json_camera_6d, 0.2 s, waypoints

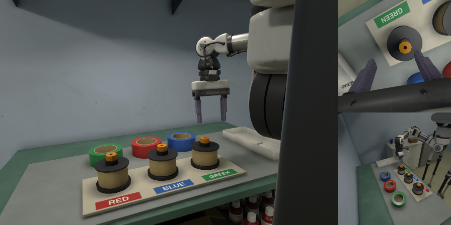R 138 18 692, 6 99 10, -99 8 -14, 70. Base. Camera 1140, -4 -98 -21
{"arm": {"position": [0.138, 0.018, 0.692], "rotation": [0.148, 0.087, -0.985, -0.987, 0.078, -0.141], "gripper": 0.070}, "base": [0.000, 0.000, 0.000]}

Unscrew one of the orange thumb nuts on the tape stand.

{"arm": {"position": [0.127, 0.036, 0.691], "rotation": [-0.338, 0.160, -0.927, -0.941, -0.026, 0.339], "gripper": 0.044}, "base": [0.000, 0.000, 0.000]}
